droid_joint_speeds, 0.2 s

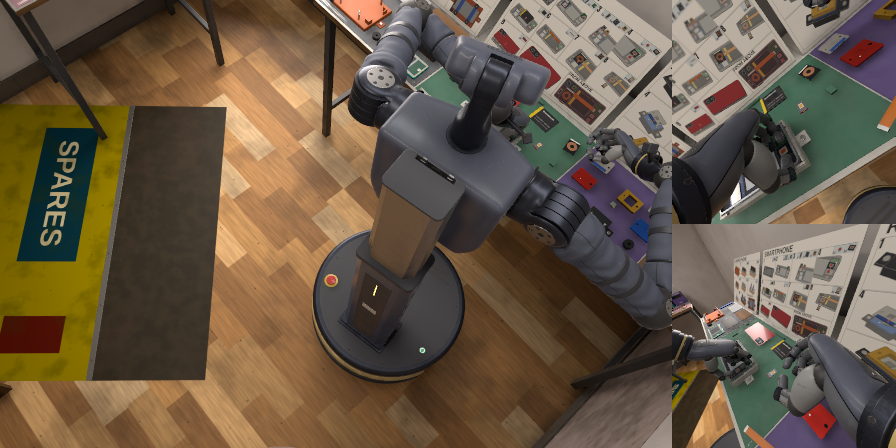R joints 8 62 -10 113 108 -57 11, 431 -211 923, -30 72 -63, 92 38 0, 2, tips 17 34 106, 18 60 108, 6 43 74, -10 40 66, -21 39 59. L joints 76 20 -102 125 35 -83 96, 392 -34 829, -5 -5 -100, -96 28 3, 10, tips 17 -29 107, 18 -64 108, 6 -43 70, -9 -40 62, -22 -40 56. Torso joints 642. Base. Camera -596 -141 2164, 33 22 -92, 62 -79 4

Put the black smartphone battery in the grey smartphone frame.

[0.00, 0.00, 0.00, 0.00, 0.00, 0.00, 0.00, 0.97, 0.000, 0.000, 0.000, 0.000, 0.000, 0.000, 0.000, 0.000, 0.000, 0.000, 0.000, 0.000, 0.000, 0.000, 0.000, 0.00, 0.00, 0.00, 0.00, 0.00, 0.00, 0.00, 0.89, 0.000, 0.000, 0.000, 0.000, 0.000, 0.000, 0.000, 0.002, 0.006, 0.000, -0.003, 0.010, 0.000, 0.000, 0.000, 0.000, 0.000, 0.000, 0.00]
